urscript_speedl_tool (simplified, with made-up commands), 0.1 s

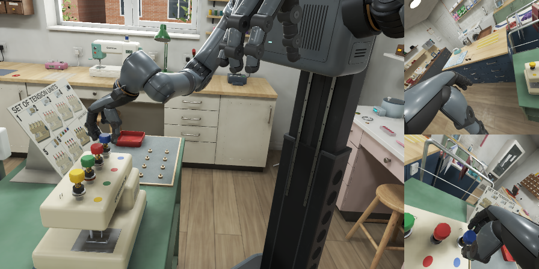R -241 350 758, 0 100 0, -92 0 39, 39, tips 17 19 123, 26 74 124, 6 74 125, -13 40 66. L 83 56 393, 0 100 0, 78 0 62, 96, tips 17 13 122, 29 -106 123, 6 -107 125, -18 -107 121. Camera 597, 2 40 92, 100 -6 0

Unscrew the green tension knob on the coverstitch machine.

right: speedl(in_tool([0.000, 0.001, -0.074, 0.00, 0.00, 0.00]), a=5)
right: rq_move(153)
right: set_thumb([0.000, 0.000, 0.000])
right: set_index([0.000, 0.000, 0.000])
right: set_middle([0.000, 0.000, 0.000])
right: set_ring([0.000, 0.000, 0.000])
left: speedl(in_tool([-0.002, 0.001, 0.000, 0.00, 0.00, 0.00]), a=5)
left: rq_move(0)
left: set_thumb([0.000, 0.000, 0.000])
left: set_index([0.000, 0.000, 0.000])
left: set_middle([0.000, 0.000, 0.000])
left: set_ring([0.000, 0.000, 0.000])
